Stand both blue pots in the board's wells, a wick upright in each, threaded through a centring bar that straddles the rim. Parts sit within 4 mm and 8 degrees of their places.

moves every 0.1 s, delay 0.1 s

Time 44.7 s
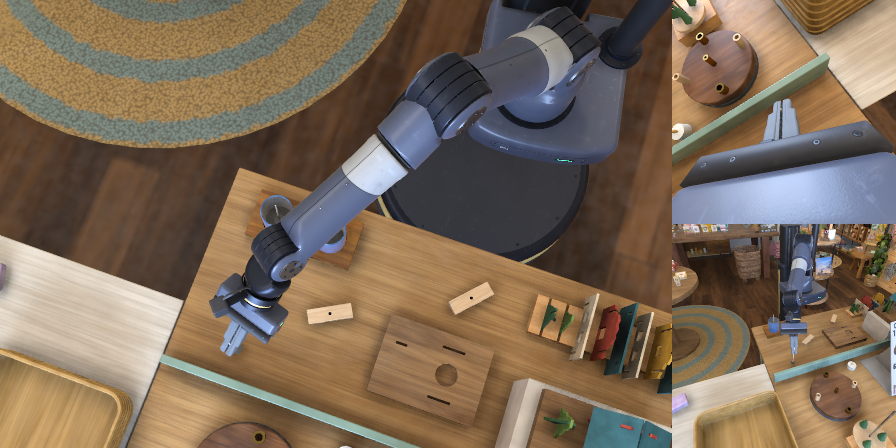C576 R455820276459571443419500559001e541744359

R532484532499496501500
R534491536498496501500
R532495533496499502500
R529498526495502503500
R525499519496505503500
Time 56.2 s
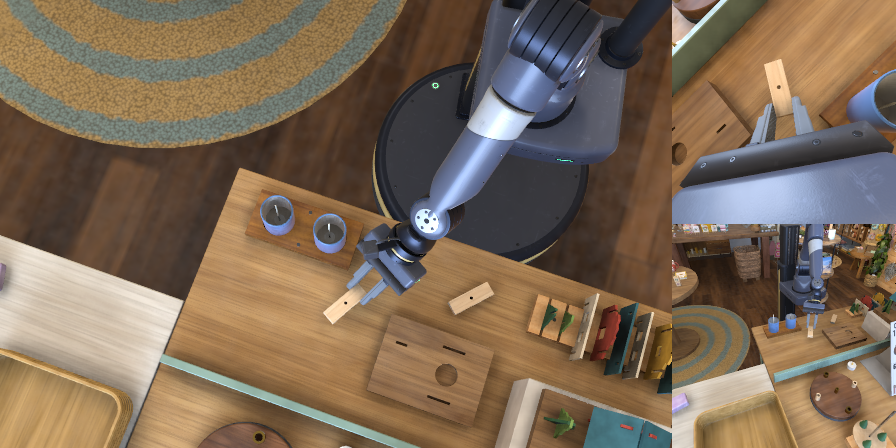C576 R509832301451573453432501573025e569722370

R502487507499483500500
R499484507500484499500
R496479509501484499500
R489474513502485499500
R482469516502487499500
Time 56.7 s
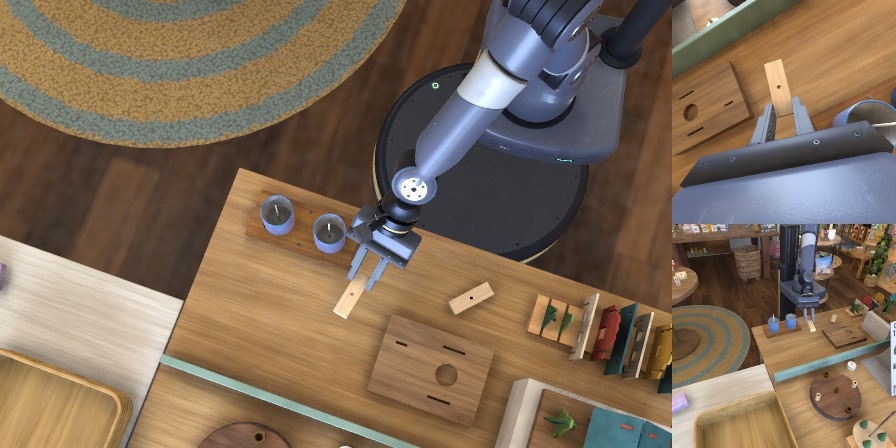C576 R509823306468574440413501549025e570718380

R475466520503490500500
R471466524503493500500
R469471529502496500500
R470478535501498500500
R474490541500499499500
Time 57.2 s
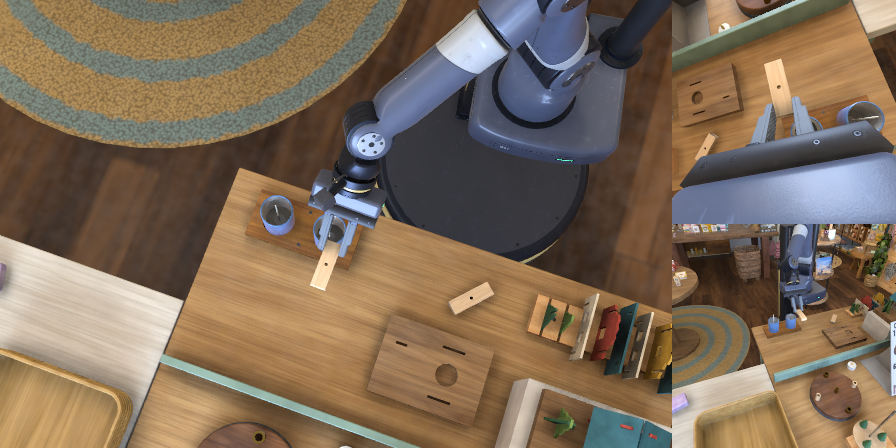C576 R494807319477576440407500536025e569717389

R479501544501499499500
R485508542
R490510534
R494508524
R496505515
